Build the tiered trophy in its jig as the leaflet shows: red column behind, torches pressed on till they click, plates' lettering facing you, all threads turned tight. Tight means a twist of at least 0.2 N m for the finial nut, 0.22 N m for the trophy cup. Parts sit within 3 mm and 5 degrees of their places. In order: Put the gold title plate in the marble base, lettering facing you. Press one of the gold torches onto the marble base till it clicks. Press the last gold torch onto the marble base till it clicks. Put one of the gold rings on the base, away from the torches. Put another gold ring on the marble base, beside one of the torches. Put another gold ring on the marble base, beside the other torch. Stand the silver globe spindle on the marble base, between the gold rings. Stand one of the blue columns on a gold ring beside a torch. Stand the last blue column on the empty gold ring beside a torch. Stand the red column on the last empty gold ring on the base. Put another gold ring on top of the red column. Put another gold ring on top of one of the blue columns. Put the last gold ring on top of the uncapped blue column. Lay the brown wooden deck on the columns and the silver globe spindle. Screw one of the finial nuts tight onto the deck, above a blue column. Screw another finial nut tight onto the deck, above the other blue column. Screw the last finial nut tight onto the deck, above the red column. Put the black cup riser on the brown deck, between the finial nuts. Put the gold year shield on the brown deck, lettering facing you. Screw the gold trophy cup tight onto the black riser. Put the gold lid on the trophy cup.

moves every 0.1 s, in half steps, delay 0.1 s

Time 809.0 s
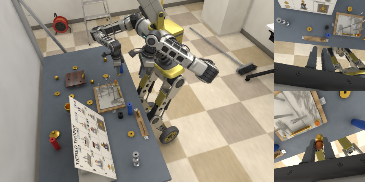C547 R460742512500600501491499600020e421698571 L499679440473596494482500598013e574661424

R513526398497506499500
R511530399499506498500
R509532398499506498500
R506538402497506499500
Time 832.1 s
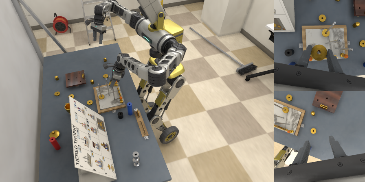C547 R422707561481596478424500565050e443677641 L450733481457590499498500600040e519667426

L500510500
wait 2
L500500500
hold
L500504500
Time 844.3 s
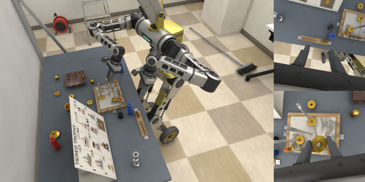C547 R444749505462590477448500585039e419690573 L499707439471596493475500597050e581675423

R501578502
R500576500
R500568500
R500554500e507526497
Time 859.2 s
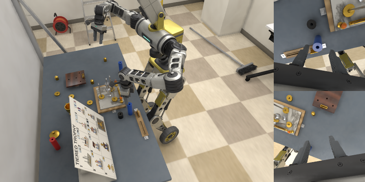C547 R423707561480595477424500565050e442679641 L478745455500600500522500598053e537670419

L505524496
hold
L500504500
hold
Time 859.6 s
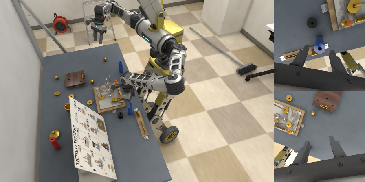C547 R423707561480595478424500565050e442679641 L479750454500600500524500597053e539673418

hold
L501516502
L501532502e489504501
L501540502e484510503
L500538500
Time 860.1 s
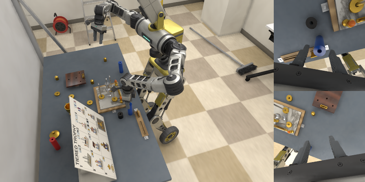C547 R423707561480595478424500565050e442679641 L479755454500600500524500597053e537674419

L500530500
L500518500
hold
L500502500
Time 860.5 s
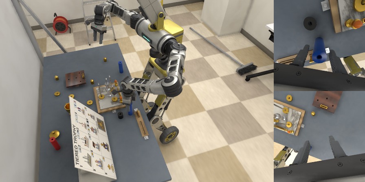C547 R423707561480595477424500565050e442679641 L480760455500600500524500597053e536677419

hold
L500500500500500500460
L500500500499500498460
L500500500499500498462
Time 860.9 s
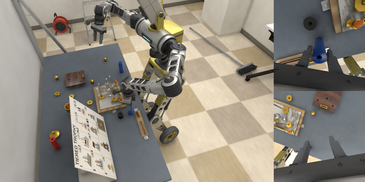C547 R423707561480595477424500565050e442679641 L480760455500600500524500597030e536677419

L500500500500500500500
hold
hold
L500478500
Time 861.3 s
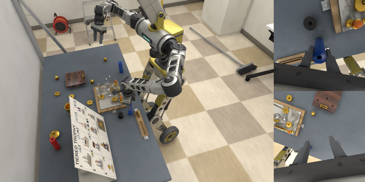C547 R423707561480595478424500565050e442679641 L480760455500600500524500597030e535677419

L498452501
L491428509
L480414518
L471410527
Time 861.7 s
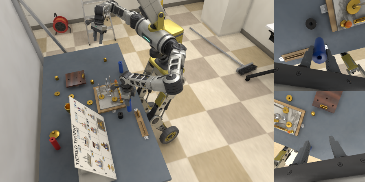C547 R423707561480595478424500565050e442679641 L477746456500600500524500597030e536671419

L466410532e465450519
L464410535
L461412539
L456418543
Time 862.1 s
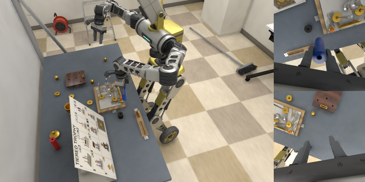C547 R423707561480595478424500565050e442679641 L471728463500600500524500597030e531663422

L450428548
L441450557
L435476563
L444500554
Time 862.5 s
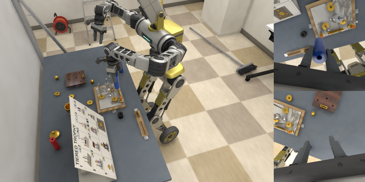C547 R423707561480595478424500565050e442679641 L459715475501600500524500597030e518655430

L460512537
L480518518
L494518505
hold
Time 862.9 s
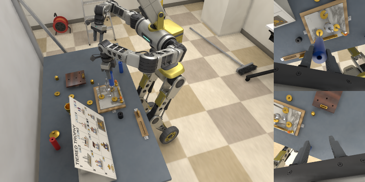C547 R423707561480595478424500565050e442679641 L452717482500600500524500597030e508656437

hold
L500500500
hold
L500502500
L500506500
L500510500
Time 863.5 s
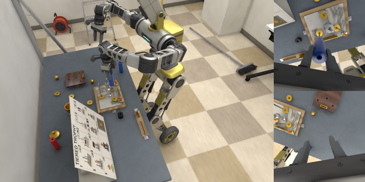C547 R423707561480595478424500565050e442679641 L452719482500600500524500597030e507657437

L500510500
L500510500e499496503
L500512500
L500510500
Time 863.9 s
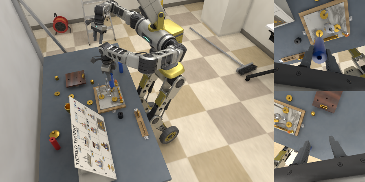C547 R423707561480595478424500565050e442679641 L452721482500600500524500597030e507657437

L500512500
L500512500
L502510499
hold
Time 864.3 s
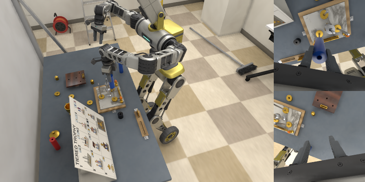C547 R423707561480595478424500565050e442679641 L452724482500600500524500597030e507658437

hold
L498504501
L498522501
L500544500
